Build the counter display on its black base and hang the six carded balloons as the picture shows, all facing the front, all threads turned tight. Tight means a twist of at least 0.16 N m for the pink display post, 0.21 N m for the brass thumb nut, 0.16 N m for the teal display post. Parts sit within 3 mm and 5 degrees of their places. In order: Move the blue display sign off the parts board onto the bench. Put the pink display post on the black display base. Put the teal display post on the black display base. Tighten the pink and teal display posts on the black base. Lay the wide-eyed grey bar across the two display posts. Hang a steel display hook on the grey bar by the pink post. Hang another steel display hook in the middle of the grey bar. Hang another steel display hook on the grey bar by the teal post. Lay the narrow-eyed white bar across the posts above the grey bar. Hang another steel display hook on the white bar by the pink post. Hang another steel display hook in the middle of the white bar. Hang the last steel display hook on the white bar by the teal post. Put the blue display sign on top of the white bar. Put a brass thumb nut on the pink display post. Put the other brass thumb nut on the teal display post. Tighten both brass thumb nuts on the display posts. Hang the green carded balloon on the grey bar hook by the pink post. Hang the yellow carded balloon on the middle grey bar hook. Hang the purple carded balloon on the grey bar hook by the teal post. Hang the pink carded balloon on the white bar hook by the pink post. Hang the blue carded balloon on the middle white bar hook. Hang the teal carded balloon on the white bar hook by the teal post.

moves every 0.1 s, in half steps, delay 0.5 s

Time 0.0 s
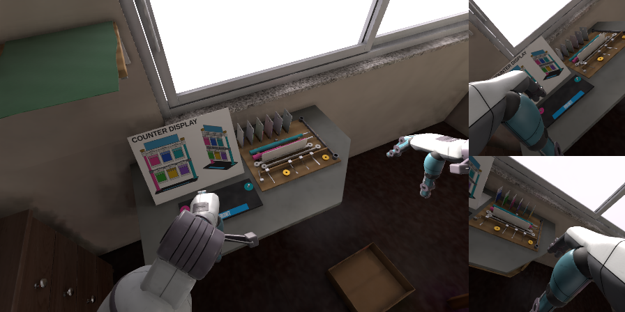C550 R618644349500600500482500598119t521486652i530630654m506630655e727638304 L478650313500600500518500402119t521514652i530370654m506370654e424659211

hold
R500496500 L500496500
R502488499e494502506 L499490498e501498504
R501478497e493498507 L501478497e503492508
R501470497e490490507 L501468497e503480505
R499460498e491478504 L502460499e503472505
R501454497e491470501 L501454497e503466505
R500446500502500499500e491464501 L500448500e506466513
R500444500e490462500 L500444500501500502500e507464517
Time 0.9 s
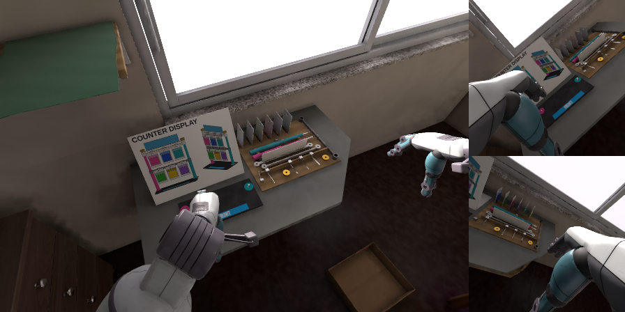C550 R618642349500600500482500598119t521486652i530630654m506630655e726638305 L478647312500600500518500402119t521514652i530370654m506370654e424659212

R500450500e492462498 L501448502e505464511
R500456500e495464496 L500456500e504462502
R500458500e495464496 L500456500e504464502
R500456500e497462495 L500456500e505464504
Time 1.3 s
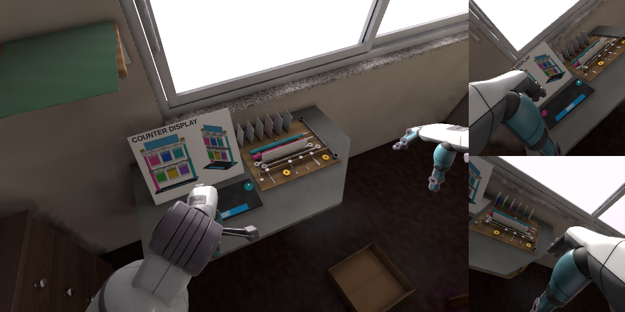C550 R618632349500600501482499598119t521486652i530630654m506630655e724633306 L478638312500600500518500402119t521514652i530370654m506370654e425652214

R500456500e498460494 L500456500e504462502
R500458500e498462494 L500458500e504464502
R500458500e497462495 L500456500e504462502
R500454500e497460495 L501454502e505462504
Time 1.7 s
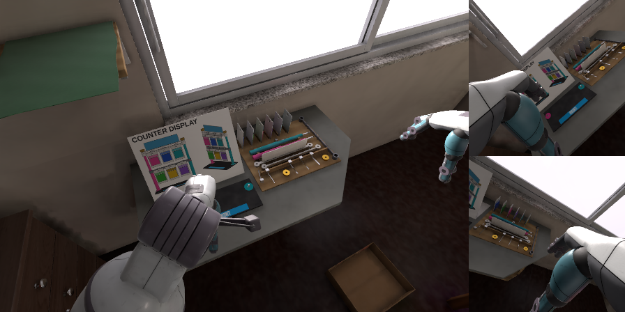C550 R618622349500600501482499598119t521486652i530630654m506630655e723625305 L478628312500600501518501402119t521514652i530370654m506370654e426644216

R500452500e495458496 L500452500e505460504
R498452501e495458496 L500454500e505460504
R498454501e497458495 L500454500e505460504
R500454500e498458497 L501454502e504462507
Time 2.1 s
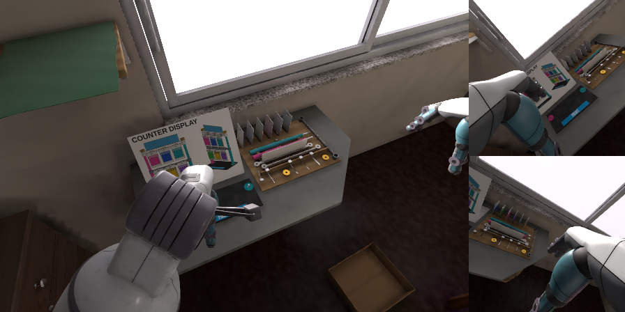C550 R618613349500600501482499598119t521486652i530630654m506630655e722617304 L478619312500600501518501402119t521514652i530370654m506370654e427637217

R501452502e498458497 L499450503e506462508
R501452502e496458498 L498452501e504462507
R500454500e496458498 L500452500e503462505
R500452500e498458497 L500454500e504462507
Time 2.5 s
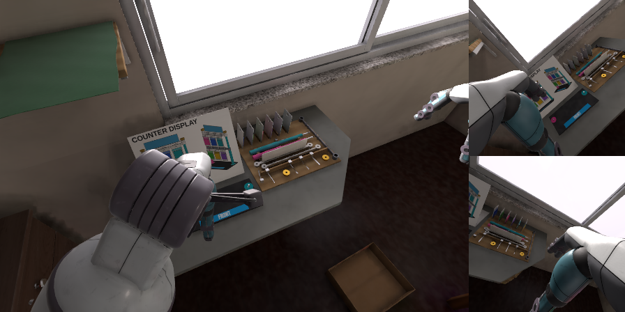C550 R618603349500600501482499598119t521486652i530630654m506630655e721608303 L478609312500600501518501402119t521514652i530370654m506370654e428628218

R500452500e498458497 L500454500e504462507
R500454500e496460498 L500454500e504464507
R500458500e498460497 L500454500e504464507
R500458500e498462497 L500458500e504466507
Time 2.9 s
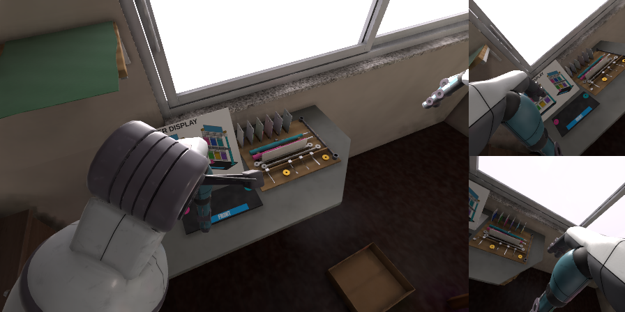C550 R618593349500600501482499598119t521486652i530630654m506630655e720599303 L478599312500600501518501402119t521514652i530370654m506370654e429620219

R501466502e498468497 L501466502e505470504
R499470503e499468496 L501470502e504470499
R499476503e501470494 L499476503e502474496
R498486501e499484498 L498484501e503486501
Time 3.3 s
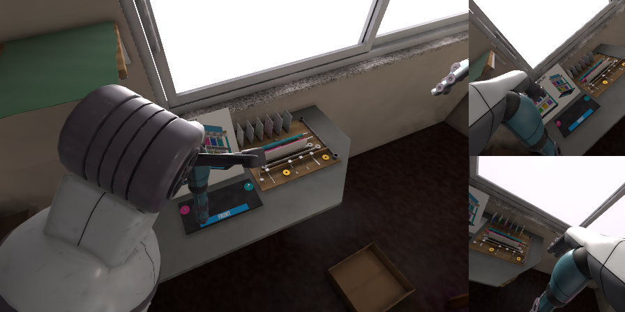C550 R618583349500600501482499598119t521486652i530630654m506630655e720590302 L478589312500600501518501402119t521514652i530370654m506370654e430613221

R500498500498500501500 L498496501499500498500e503500505
Le504506509
hold
hold
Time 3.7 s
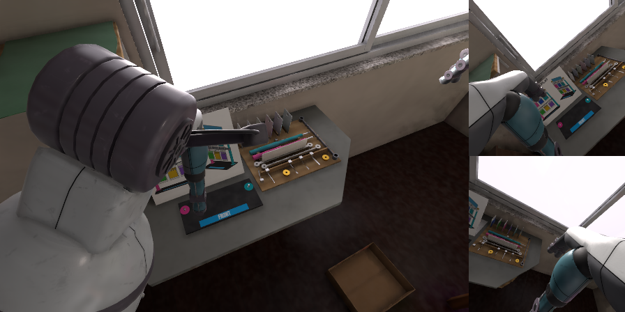C550 R618577349500600501482499598119t521486652i530630654m506630655e719584301 L478583313500600501518501402119t521514652i530370654m506370654e431606221

hold
hold
B506502501
B517504502
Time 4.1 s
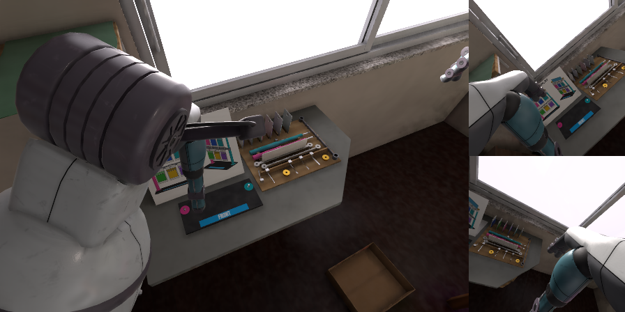C550 R618577349500600500482500598119t521486652i530630654m506630655e719584301 L478583313500600500518500402119t521514652i530370654m506370654e431607222

B531508503
R495506513499500498500 B543511503
B554514504
B561516505
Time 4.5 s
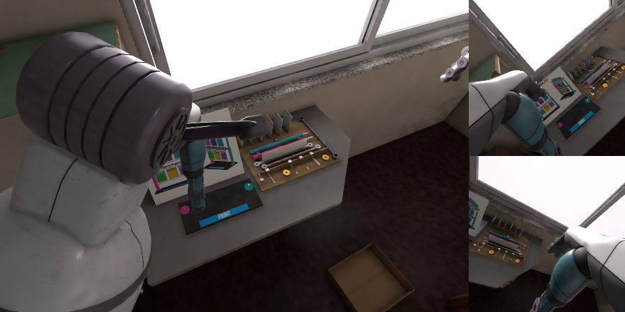C550 R618577349500600501482499598119t521486652i530630654m506630655e719584302 L478582313500600500518500402119t521514652i530370654m506370654e431607222

B564517506
B563517506
B561516506
R501498497 B555514505
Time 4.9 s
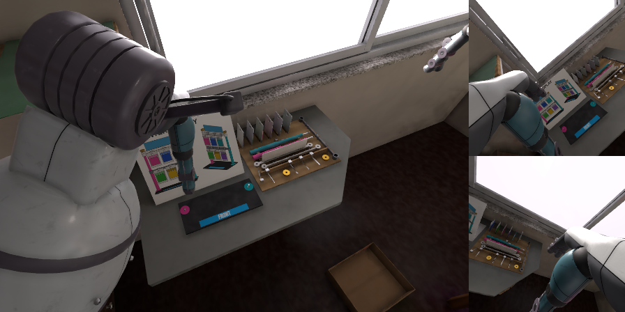C550 R610577365500600501481499598119t521486652i530630654m506630655e711584318 L470582327500600501519501402119t521514652i530370654m506370654e424607236

B546512504
B535509503
B522506502
hold
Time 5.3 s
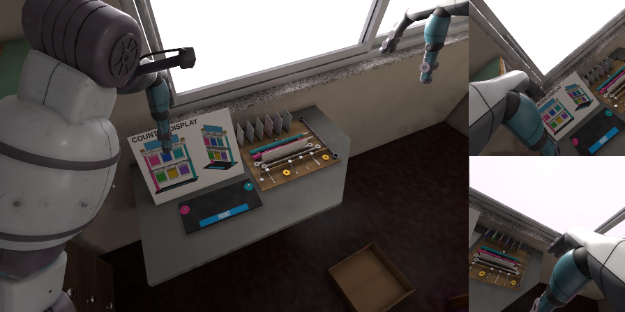C550 R595577390500600500480500598119t521486652i530630654m506630655e697583344 L455583350500600500520500402119t521514652i530370654m506370654e412607257

hold
R505494489
hold
hold
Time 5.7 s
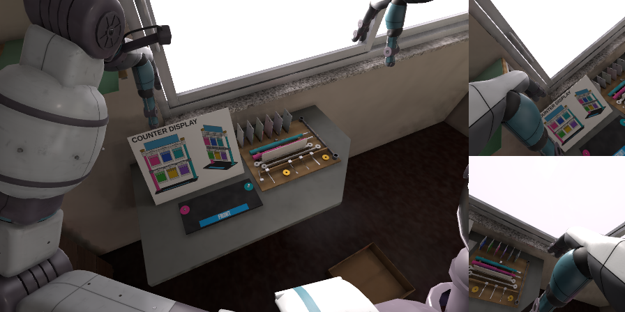C550 R585578406500600500479500598119t521486652i530630654m506630655e689583360 L447583364501600500521500402119t521514652i530370654m506370654e404607270

hold
hold
hold
hold
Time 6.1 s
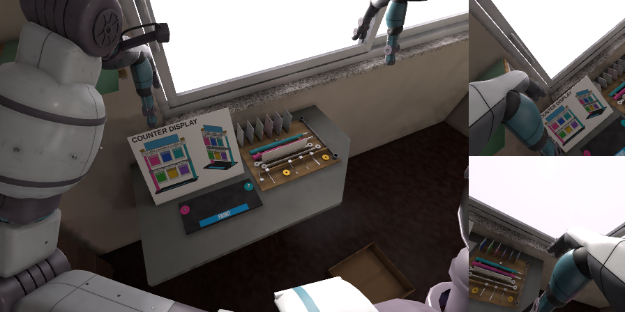C550 R586576403500600501479499598119t521486652i530630654m506630655e689583360 L448582361500600501521501402119t521514652i530370654m506370654e404607270

hold
L497502499
L486510490503508501500t500497501i500503501m500504500e490492456
L472520476503516501500t500493501i500507501m500507500e479486408
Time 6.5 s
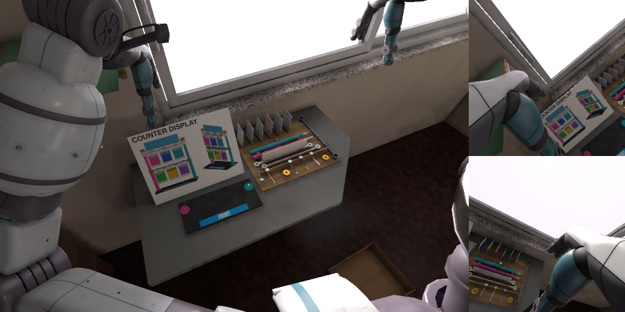C550 R586577405500600500479500598119t521486652i530630654m506630655e689583360 L447583363500600500521500402119t521514652i530370654m506370654e404607270

L454532456506524501500t500490501i500510501m500510500e475482360
L443542444509530499500t500489500i500510500m500511500e482480331
L439542442511532498500t500490500i500510500m500511500
L431542448508526494500t500490500i500510500m497513501
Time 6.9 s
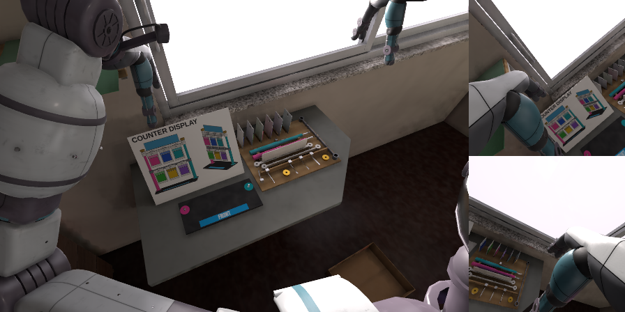C550 R586577405500600500479500598119t521486652i530630654m506630655e689583360 L447583362500600501519501402119t522513652i530371654m506370654e403607267

L430540450509526492500t499489500i500511500m498511500e518414323
L435544447509530492500t500489500i500511500m500511500e532412341
L435544443510532493500t500488500i500511500m500511500e540426355
L434544438511534495500t500489500i500511500m500511500
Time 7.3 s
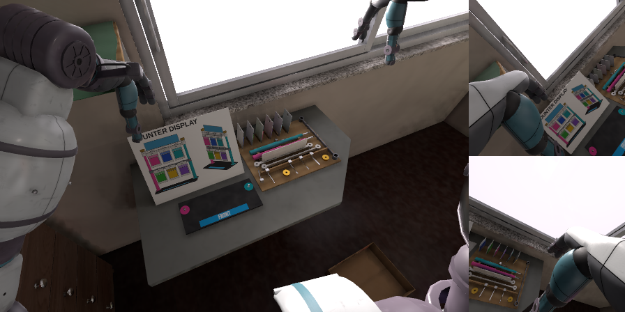C550 R588577404500600501479499598119t521486652i530630654m506630655e689583360 L438590353497600505497505400096t522500653i530384655m507383654e400602238

L430546439511536495500t500490500i500511500m500511500
L426550441510536493500t500491500i500511500m500511500
L430548446508534494500t500491500i500511500m500511500
L445538458507526496500t500491500i500511500m500511500
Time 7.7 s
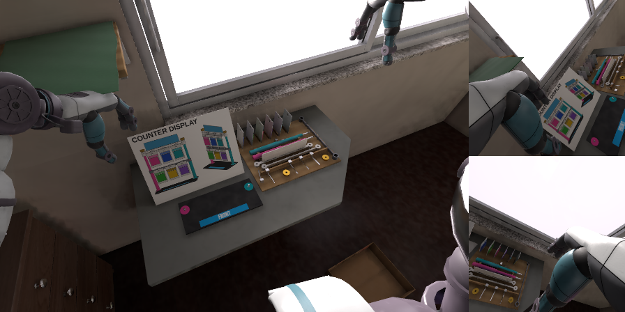C550 R585577404500600501479499598119t521486652i530630654m506630655e689583360 L424599342502599510477511403069t522487653i530398655m506397655e405587207

L465526470503520498500t500491500i500506500m500505500
L482514483t500492500i500505500m500505500
L492506491499506498500t500495499i500506499m500503499
Lt500501500i500502500m500501500
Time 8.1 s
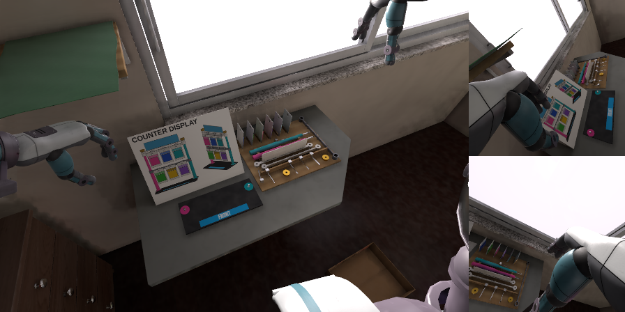C550 R586577404500600501479499598119t521486652i530630654m506630655e689584360 L410609331508598517454519413044t521475653i530412655m506411655e410583193

Lt500499500m500501500
Lt501492498i500504498m500503499
Lt500500501i500499500m500501500
Lt500500501
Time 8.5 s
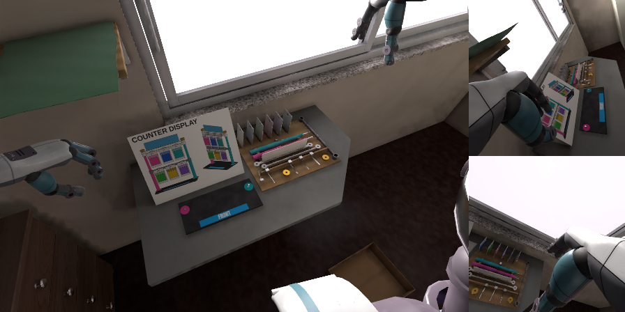C550 R586577404500600501479499598119t521486652i530630654m506630655e689583360 L406612326511598518446521418028t521467653i530419655m506418655e411583191

R497502499498500501500
R493506497498500504500
R488510496496500508500
R483512492492500513500
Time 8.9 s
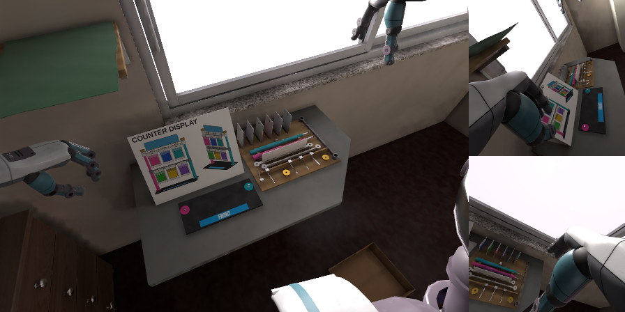C550 R586577404500600501479500598119t521486652i530630654m506630655e689583360 L405613326512598517446521419019t522462652i530424654m506421654e411584191

R476516490488500515500
R469520487486500519500e503516501
R466524485481502522500e504518499
R462524480477502527500e506524498
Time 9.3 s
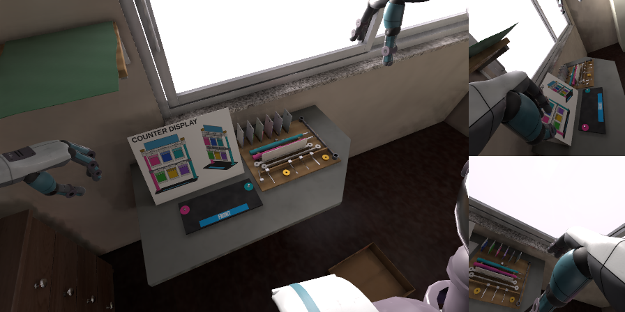C550 R584578404498600499479501598119t521486652i530630654m506630655e689584360 L405613326512598517446521419024t522465654i530420655m506420654e411584192

R457524476474502530500e501530502
R454524471471504532500e501534502
R452522468466506535500e503540501
R449516464461508538500e508542497
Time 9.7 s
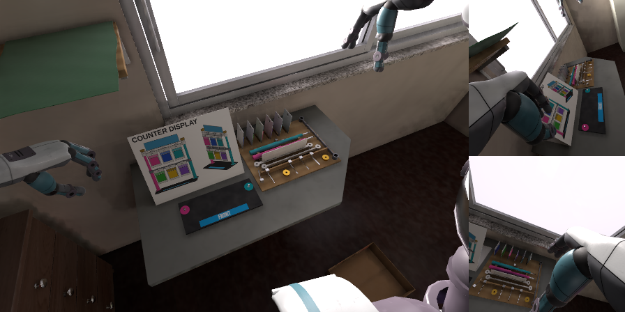C550 R578582401485598489479508597119t521486652i530630654m506630655e689588361 L405613326512598517446521419024t522465654i530420655m506420654e411584192

R450512461455510540500e505542497
R450506459449512542500e508548494
R453498459443514541500e508552494
R457492461436516541500e507554493
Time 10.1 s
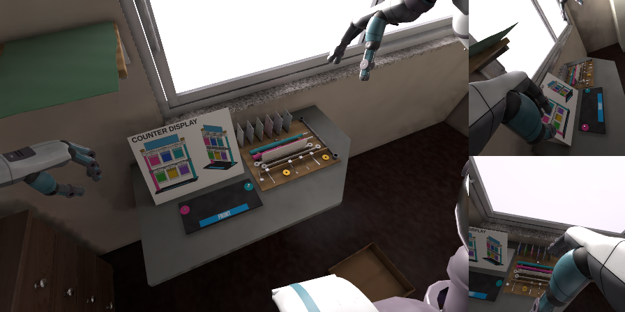C550 R568586394464588471478523595119t521486652i530630654m506630655e689595361 L405613326512598517446521419024t522465654i530420655m506420654e411583191

R461480464431516541500e508554490
R467474469426518540500e513556487
R475470478419518540500
R483464490412518538500
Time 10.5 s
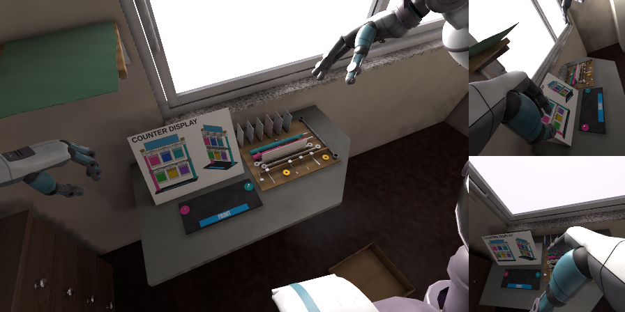C550 R556586385439560448475548584119t521486652i530630654m506630654e690604360 L406613326512598517446521419024t522465654i530420655m506420654e411584192

R491458501406518537500
R500458514398518535500
R507458529390516533500
R515460543384514532500e514556471
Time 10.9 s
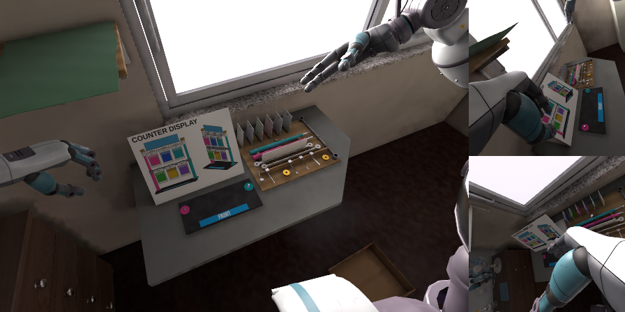C550 R548579378422510438467577555119t521486652i530630654m506630654e692615358 L405613326512598517446521419024t522465654i530420655m506420654e411584192

R519464557381512532500e519546470
R521470563385512530500e520532472
R515478562393512527500e517518479
R506480556402510523500e515498487
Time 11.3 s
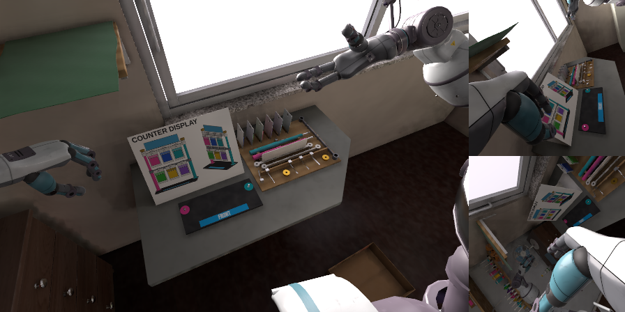C550 R548568381420454462450587500119t521486652i530630654m506630654e694627354 L405613326512598517446521419024t522465654i530420655m506420654e411584192

R495488549411510519500e512482497
R487494545416510515500e509470503
R477508542418508514500e506462508
R471524539417508513500e499458513
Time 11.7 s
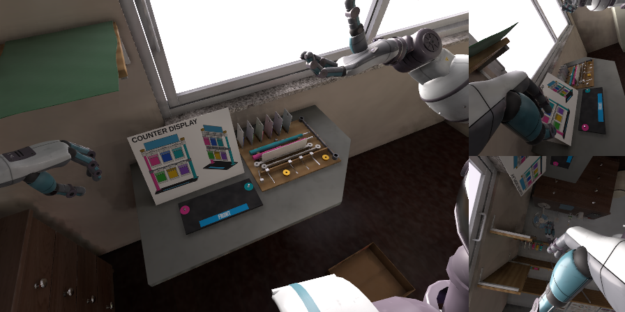C550 R551560394429430512435558450119t521486652i530630654m506630654e696633350 L406612326512598517446521419024t522465654i530420655m506420654e411584191

R464544539413508510500e492458517
R459564535407506509500e487458521
R458580531405508509500e484456523
R460596527404510504500
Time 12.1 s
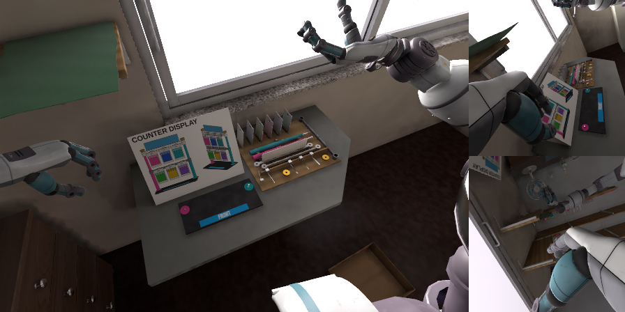C550 R550559407441448561426504432119t521486652i530630654m506630654e699628350 L405613326512598517446521419024t522465654i530420655m506420654e411584192

R469606521407514502500
R480610516410520503500e480462521
R495610511415524499500e487462516
R510604508422528499500e489468512
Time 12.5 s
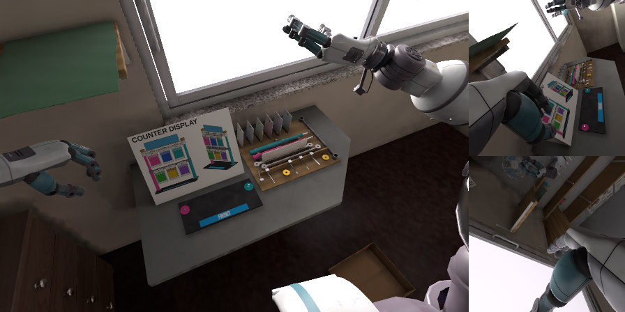C550 R542573416446492584425459448119t521486652i530630654m506630654e696620354 L405613326512598517446521419024t522465654i530420655m506420654e411583192

R522598504428532498500e490478509
R530588501436534498500e493484507
R539576500440534497500
R544572497446534495500
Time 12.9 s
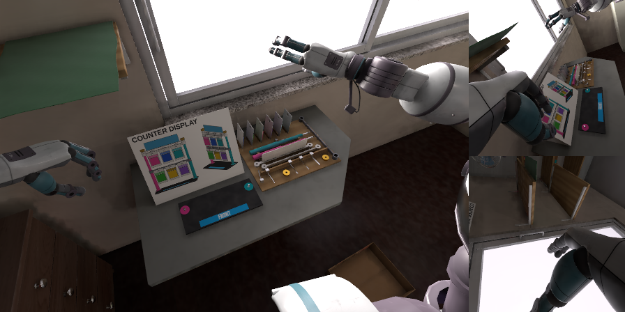C550 R537597419456544578422438492119t521486652i530630654m506630654e693614358 L405613326512598517446521419024t522465654i530420655m506420654e411583192

R546562493452534496500
R548558489456534496500
R547550488459532494500
R545544484464528493500
